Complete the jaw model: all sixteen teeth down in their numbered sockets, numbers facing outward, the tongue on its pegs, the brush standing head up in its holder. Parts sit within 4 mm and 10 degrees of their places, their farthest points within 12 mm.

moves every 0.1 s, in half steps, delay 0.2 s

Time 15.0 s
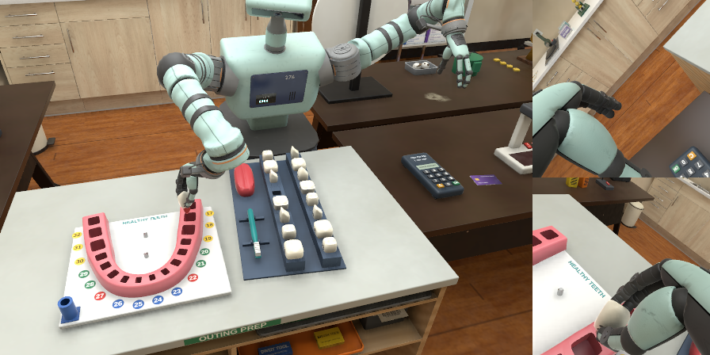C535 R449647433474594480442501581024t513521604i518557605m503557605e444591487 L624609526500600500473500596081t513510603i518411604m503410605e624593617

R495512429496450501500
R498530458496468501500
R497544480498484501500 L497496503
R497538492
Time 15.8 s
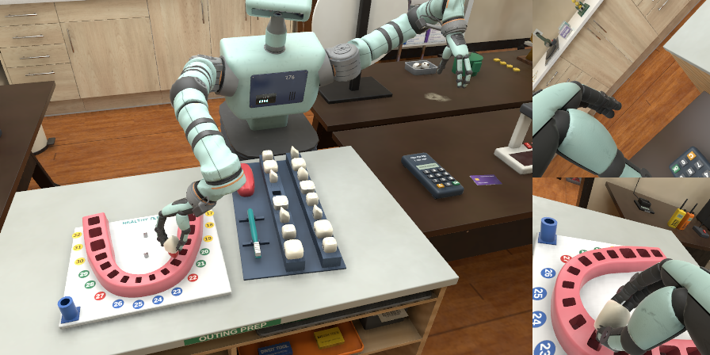C535 R447656409487594468408500539024t513521604i518557605m503557605e449603483 L624609526500600500473500596081t513510603i518411604m503410605e624593617

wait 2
R499498504
hold
R498498505
hold
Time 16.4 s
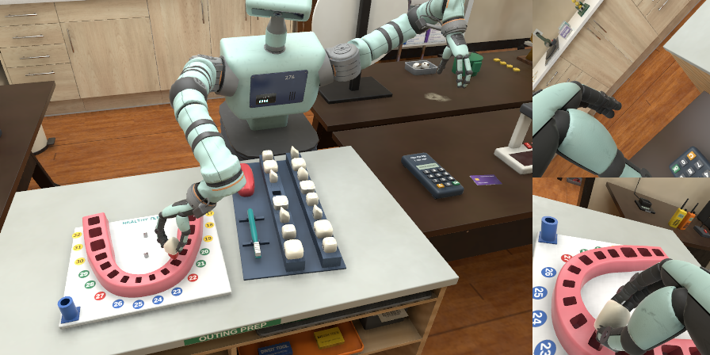C535 R447657409487594468408500539024t513521604i518557605m503557605e449603483 L624609526500600500473500596081t513510603i518411604m503410605e624593617

hold
R499506503502498499500
R499516503
R498524501502498499500
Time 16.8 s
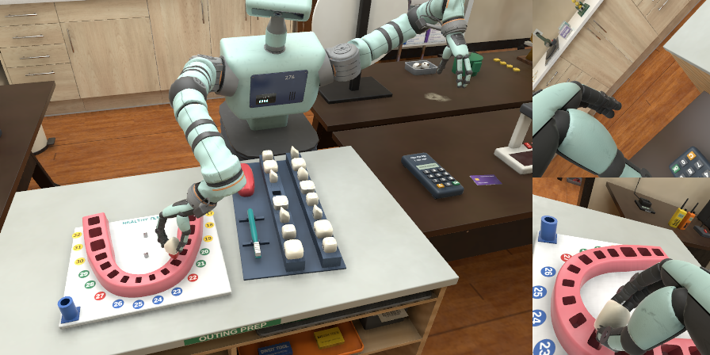C535 R447657409487594468408500539024t513521604i518557605m503557605e449603483 L624609526500600500473500596081t513510603i518411604m503410605e624593617

R498530501
R497528503
R498524505
R498522505
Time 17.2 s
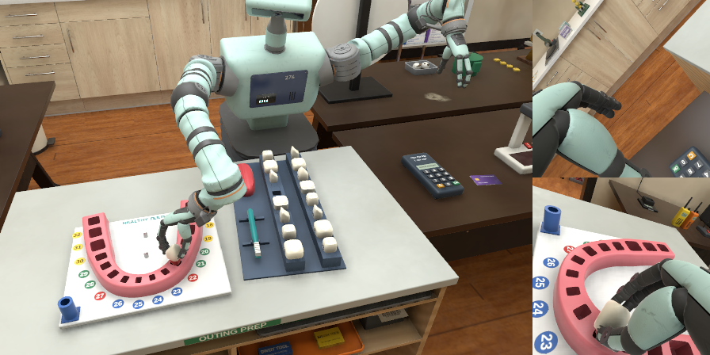C535 R447663409487594469407500538024t513521604i518557605m503557605e450607482 L624609526500600500473500596081t513510603i518411604m503410605e624593617

R497516503
R496510501
hold
Rm500496499
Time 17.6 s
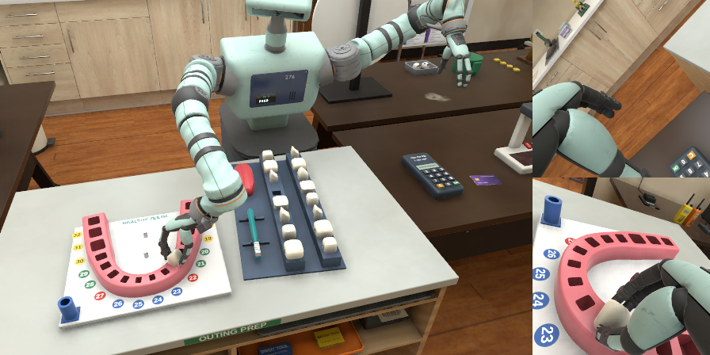C535 R447666409487594469407500538023t513521604i518557605m503557605e450609482 L624609526500600500473500596081t513510603i518411604m503410605e624593617

hold
Rt501512497i500492498m500497499
R497502503t500504499i500497499m500499500
R497500503t500499500i500501500m500501500
R497498503t500499500i500501500
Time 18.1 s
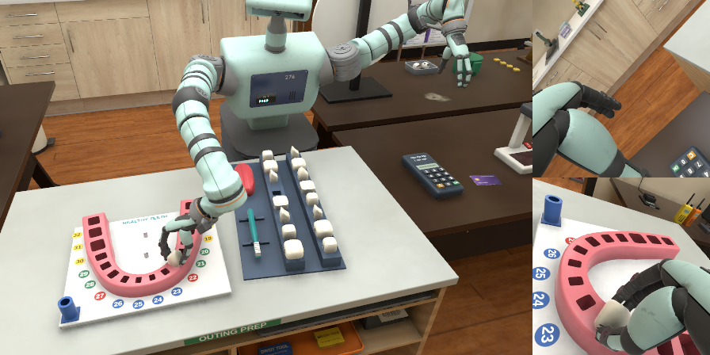C535 R447667409487594469407500538024t514521604i518557605m503557605e450610482 L624609526500600500473500596081t513510603i518411604m503410605e624593617

R497494503t500499500i500502500m500502500
R497484503t500498500i500503500m500503500
R498472505t500495500i500506500m500506500
R498454505t499494500i500506500m500506500
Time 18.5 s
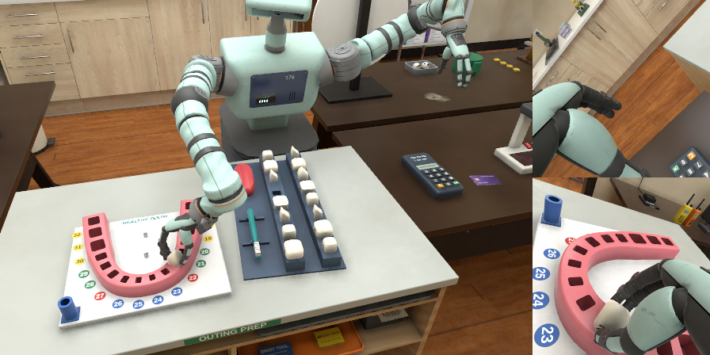C535 R447666409487594469407500538028t514518604i518559605m503558605e449609482 L624609526500600500473500596081t513510603i518411604m503410605e624593617

R498442505t499496500
R504454516500498500500
R510476528502496499500t500498500i500502500m500503500
R519488553504494499500t500497500i500503500m500503500
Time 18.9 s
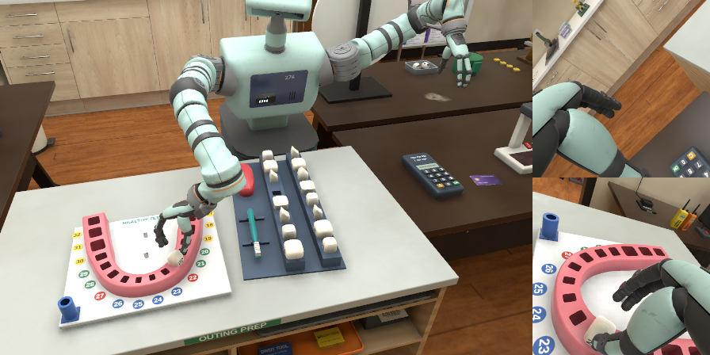C535 R448656410488594469407500538039t513513604i518565605m503565605e449604483 L624609526500600500473500596081t513510603i518411604m503410605e624593617

R531496578508490497500
R540498598509486497500
R546496609509484497500
R550496614511484496500
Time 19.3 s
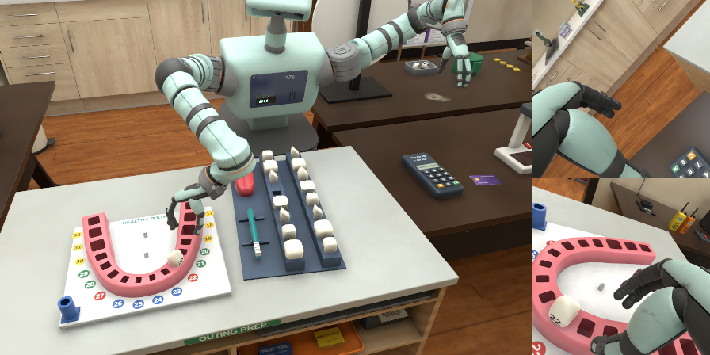C535 R454655423490595471405500531044t513511604i518568605m503567605e441593486 L624609526500600500473500596081t513510603i518411604m503410605e624593617

R550498614513486495500e481478513
R550500614514486497500e490488508
R549498612512484498500
R549498612512484498500
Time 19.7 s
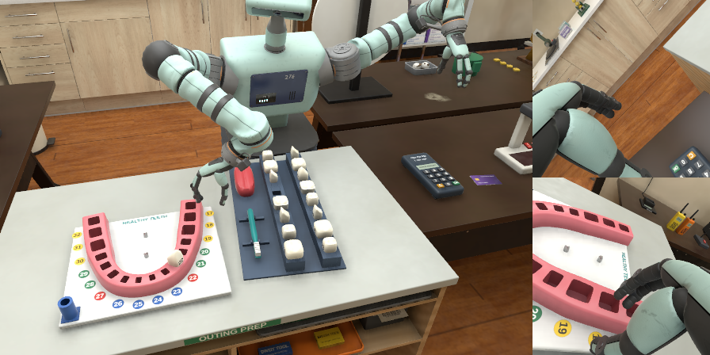C535 R465654448496597477402500519045t513510604i518568605m503568605e434585491 L624608526500600500473500596081t513510603i518411604m503410605e624593617

R550498614513484500500
R552498613513484500500
R551498611514484497500
R550500614515484499500
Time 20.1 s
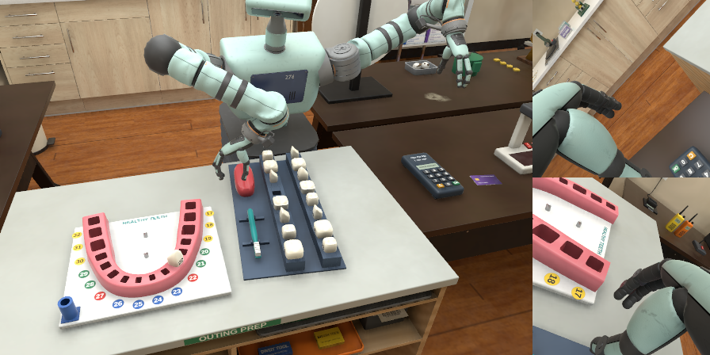C535 R476654473499599484400500506045t513510604i518568605m503568605e435582492 L624609526500600500473500596081t513510603i518411604m503410605e624593617

R550500614513484500500
R551498611513486500500
R548500608513486500500
R541504594511486500500
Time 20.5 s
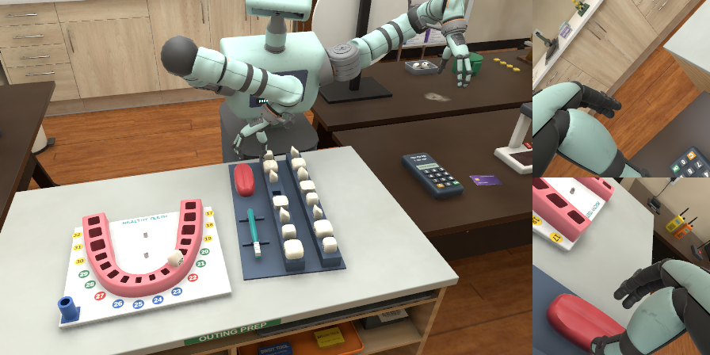C535 R488654498500600492400500494045t513510604i518568605m503568605e445582491 L624609526500600500473500596081t513510603i518411604m503410605e624593617

R533510573511490500500
R520516548508494499500
R509516524
R502510512
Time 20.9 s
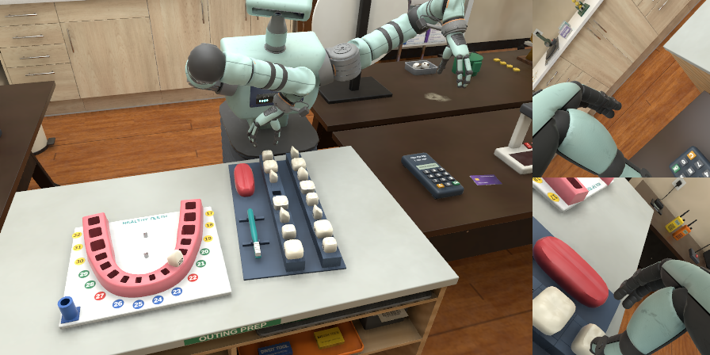C535 R496656516500600499401499485045t513510604i518568605m503568605e460586490 L624609526500600500473500596081t513510603i518411604m503410605e624593617

R499502504
hold
hold
hold
hold
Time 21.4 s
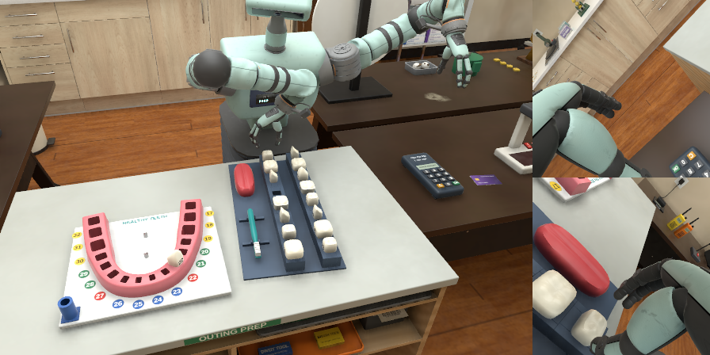C535 R497658518500600500401500484045t513510604i518568605m503568605e464589489 L624609526500600500473500596081t513510603i518411604m503410605e624593617

R498498501
R497498499
hold
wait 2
R499510503
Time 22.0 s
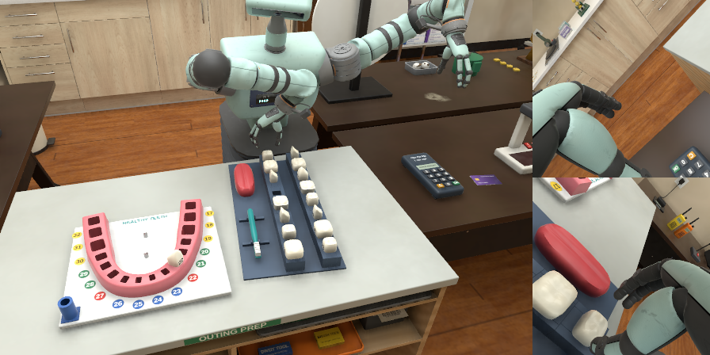C535 R497658518500600500401500484045t513510604i518568605m503568605e463589489 L624609526500600500473500596081t513510603i518411604m503410605e624593617

R501526502t500504500i500497500m500498500
R499536503t500506500i500495500m500496500
R499540503i500495500
R498530501t500505500i500495500m500496500
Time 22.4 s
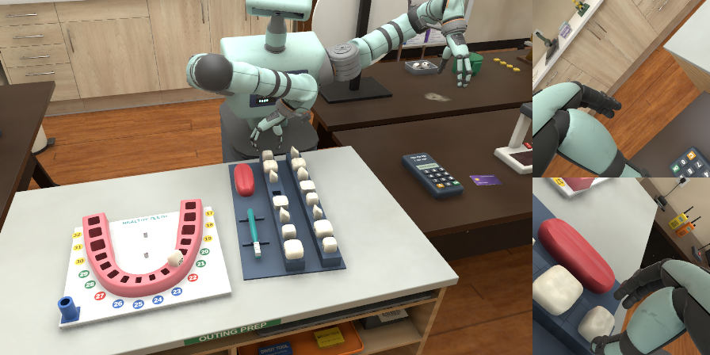C535 R498663518500600500401500485042t513512604i518567605m503567605e464591489 L624609526500600500473500596081t513510603i518411604m503410605e624593617

R496518501t500504500i500495500m500496501e505520496
Rt500504500i500495500m500496501e501512497
R499500503t500504500i500495500m500496500
Rt500499500i499500500m500494500
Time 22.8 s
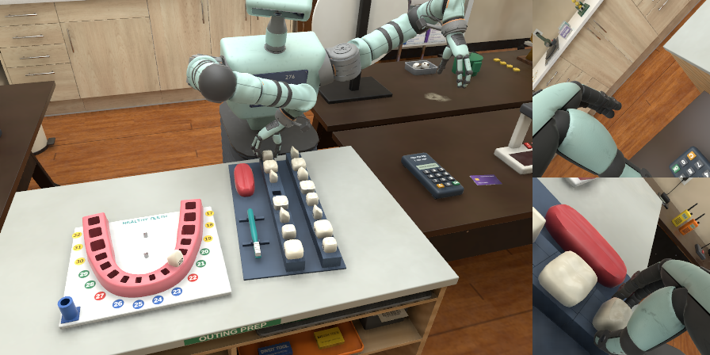C535 R497669518500600500401500484031t513518604i518561605m503562605e466597487 L624609526500600500473500596081t513510603i518411604m503410605e624593617

R498498501t499500500i500499500m500499500
Rt500509498i500494499m500498499
Rt501518496i500489497m500495498
R498496501t502523493i499486496m500493497
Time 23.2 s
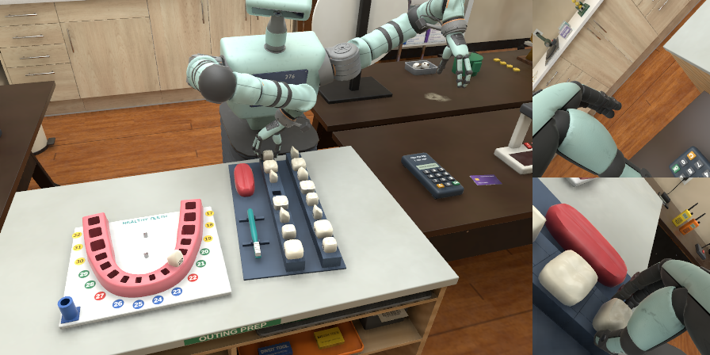C535 R498669518500600500401500484029t513517605i518559605m503559606e466597487 L624609526500600500473500596081t513510603i518411604m503410605e624593617

R496488501
R497474503i499486496m501492498
R499446503
R496420499
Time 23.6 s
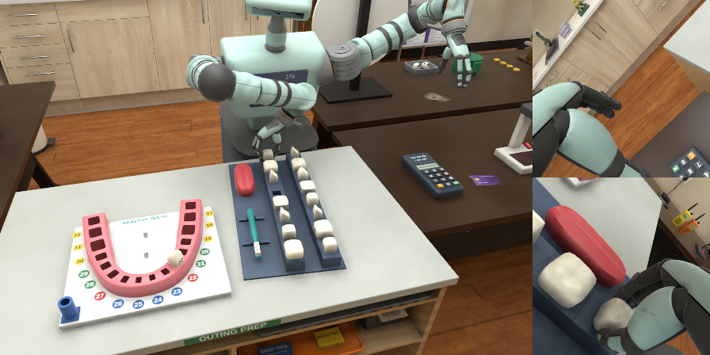C535 R498667518500600500401500485026t512520604i517558605m503559605e466597487 L624609526500600500473500596081t513510603i518411604m503410605e624593617

R488416490500498500500
R477426477500496500500
R455452453501494502500
R434478430501492502500
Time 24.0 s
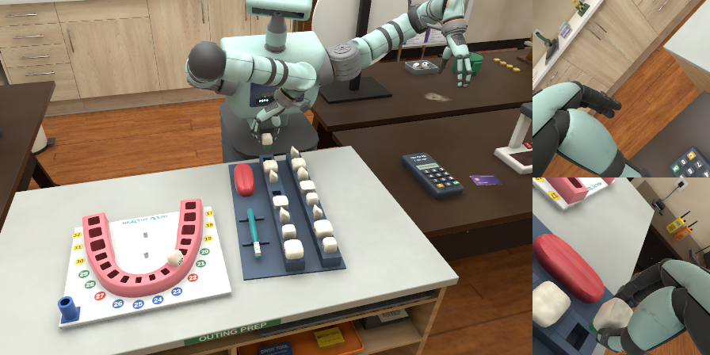C535 R496651516501600500401501483026t512520604i517558605m504559606e461585490 L624609526500600500473500596081t513510603i518411604m503410605e624593617

R422492414498492501500
R414496406498490501500
R412498404498488501500
R412498404498488501500
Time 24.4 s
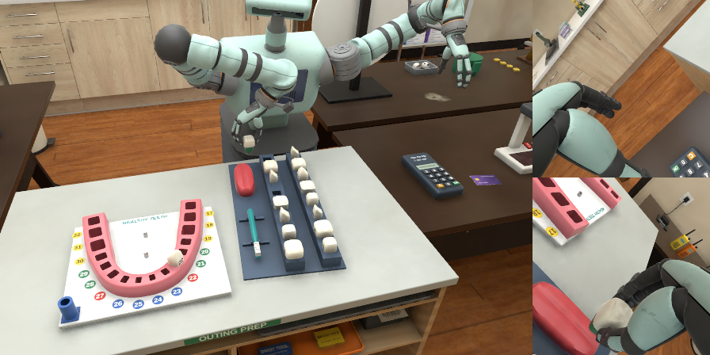C535 R482647500500600501403501478026t512520604i517558605m504559606e441577494 L624609526500600500473500596081t513510603i518411604m503410605e624593617

R412498404498490501500
R411498403496490501500
R411500403496488501500
R411498403498488501500
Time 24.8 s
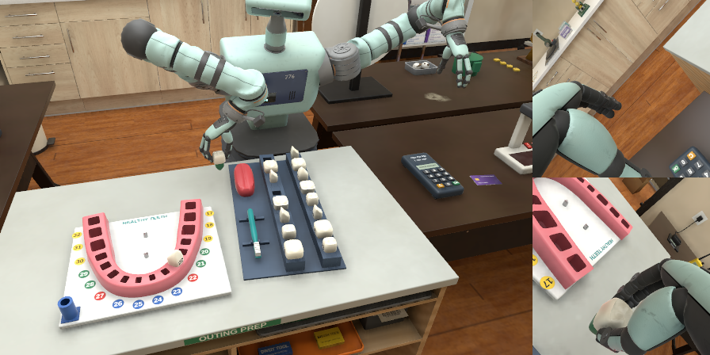C535 R463647478501600501405501470026t512520604i517558605m504559606e421576501 L624609526500600500473500596081t513510603i518411604m503410605e624593617

R411498403499490503500
R411498403497490503500
R413498402496488501500
R413498402496488501500
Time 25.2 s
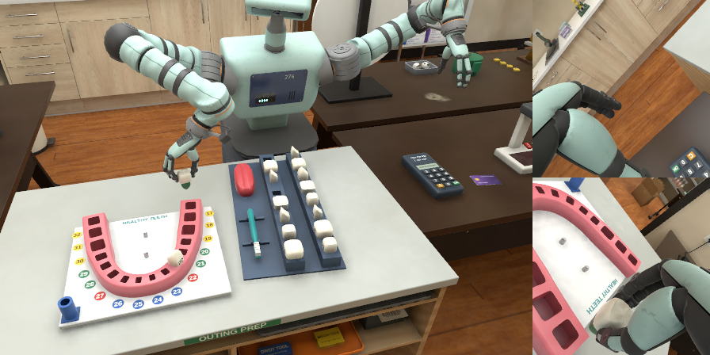C535 R444647456501600502407501462026t512520604i517558605m504559606e408579506 L624609526500600500473500596081t513510603i518411604m503410605e624593617

R411500403496490501500
R412498404496490501500
R412498404496488501500
R417498407498488501500t503521494m500492497
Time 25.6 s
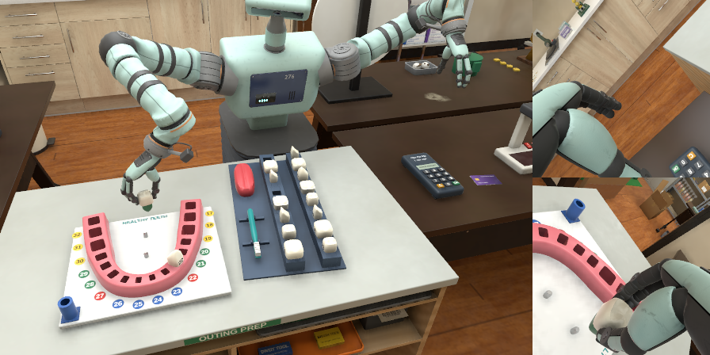C535 R425647435501600501411501455026t512520604i517558605m504559606e404584506 L624609526500600500473500596081t513510603i518411604m503410605e624593617

R429502422496492501500
R446510439496494501500
R465528464
R484544485497498503500
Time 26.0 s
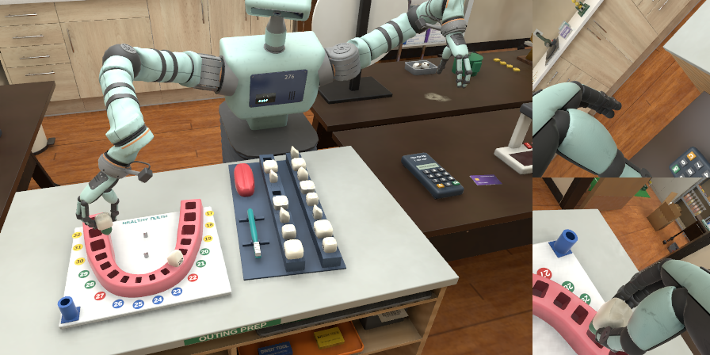C535 R408648416501600501414501449026t513520604i517558605m503559605e407590500 L624609526500600500473500596081t513510603i518411604m503410605e624593617

R496540495
R500524500498498501500
R499510503
hold
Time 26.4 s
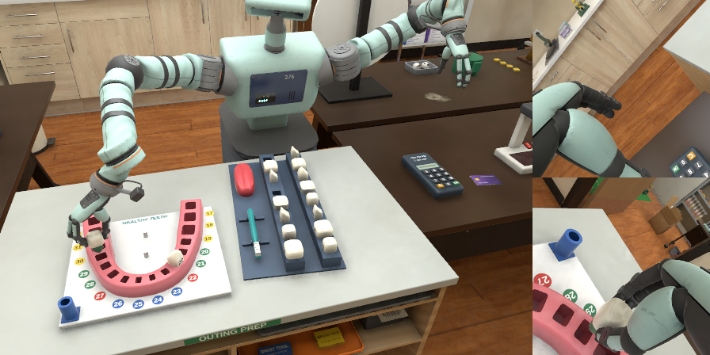C535 R405656412500600500415500447026t513520604i517558605m503558605e409595497 L624609526500600500473500596081t513510603i518411604m503410605e624593617

hold
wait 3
R501496504
hold
hold
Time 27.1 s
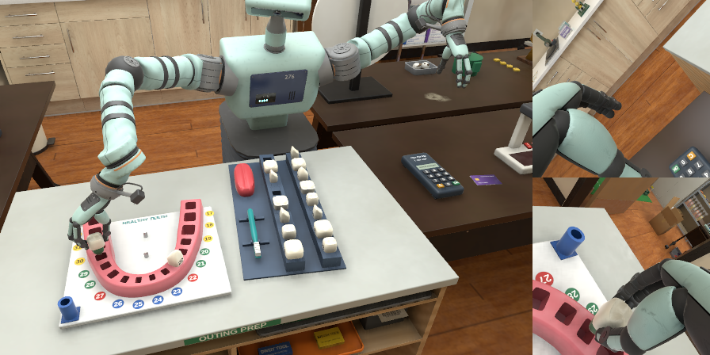C535 R405657412500600500415500447026t513520604i517558605m503558605e408596497 L624609526500600500473500596081t513510603i518411604m503410605e624593617

R501496502
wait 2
R498506505498502501500
R496516508496502501500
R498524505t501521494
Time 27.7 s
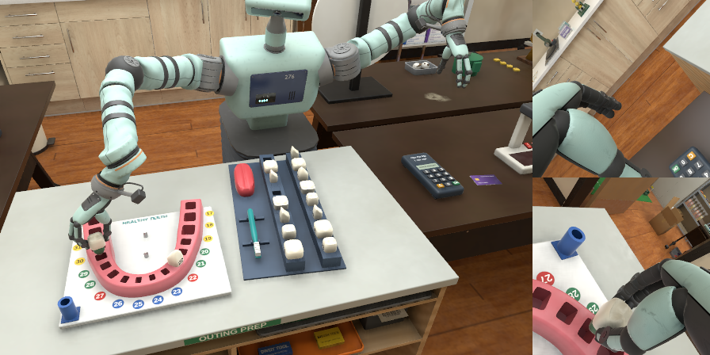C535 R405657412500600500415500447026t513520604i517558605m503558605e408596497 L624609526500600500473500596081t513510603i518411604m503410605e624593617

R499528503
R499528503
R499524504
R499520503
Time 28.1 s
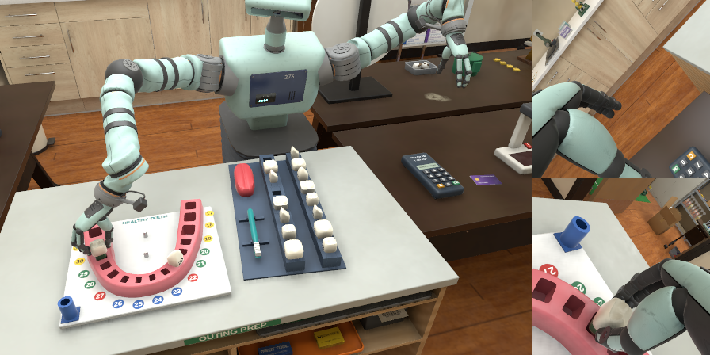C535 R405663412499600498415498448026t513520604i517558605m503558605e408598496 L624609526500600500473500596081t513510603i518411604m503410605e624593617

R498516501
hold
hold
R499502503
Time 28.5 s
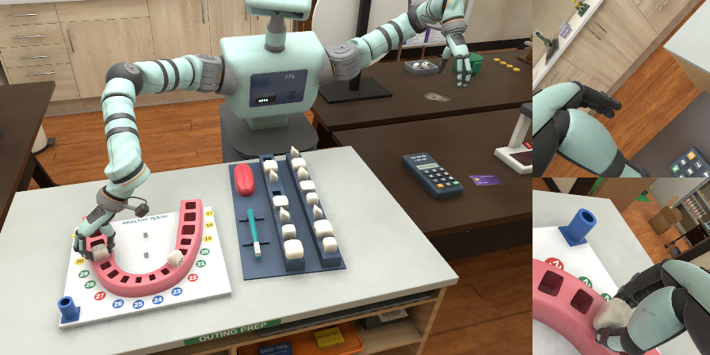C535 R405667413499600498415498448026t513520604i517558605m503558605e408600496 L624609526500600500473500596081t513510603i518411604m503410605e624593617

hold
Rt501516495i500489497m500494498
R499500503t500506499i500496499m500498499
R499498503t500499500i500501500m500501500
R501496502t500499500i500501500m500501500
R501494502t500498500i500502500m500502500
R499484504t500498500i500502500m500502500
R499472504t500494500i500505500m500505500
R501452504t500494500i500506500m500506500
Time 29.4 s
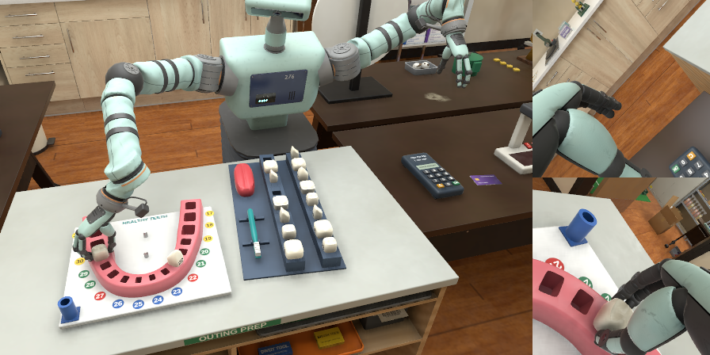C535 R405666413499600499415499448031t513517604i517561605m503561605e408600496 L624609526500600500473500596081t513510603i518411604m503410605e624593617

R505440507
R518454521500502500500
R536476536500504500500t500502500i501500500m501500500
R559490555503506501500t500508500i500496500m501497500
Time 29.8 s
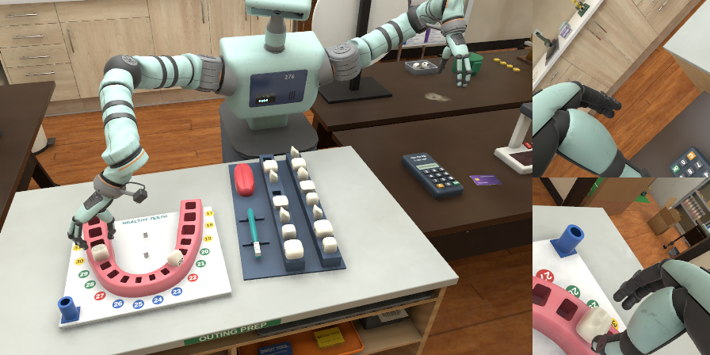C535 R406656414499600498415499448042t513512604i517566605m503567605e407596498 L624608526500600500473500596081t513510603i518411604m503410605e624593617

R576494574504508501500t500503500i500498500m500498500
R587496585504510501500t500506499i500496499m500498499
R592498588504510501500t500498500i501500500m500499500
R592498590504510501500i500501500
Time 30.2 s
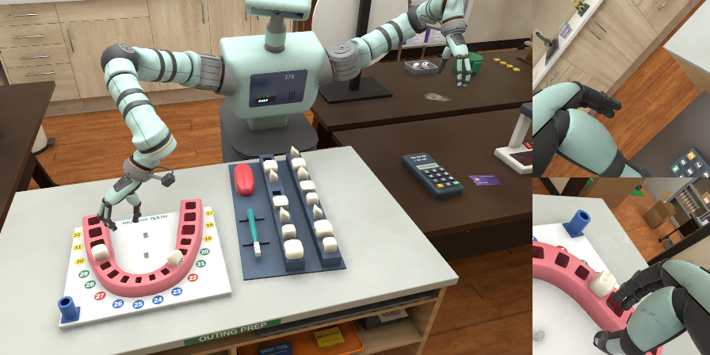C535 R420655427499600500412499452036t513516604i518564605m503565605e405590501 L624609526500600500473500596081t513510603i518411604m503410605e624593617

R592498590504510501500
R592498588504510501500
R592498588506510500500
R592498590506510500500
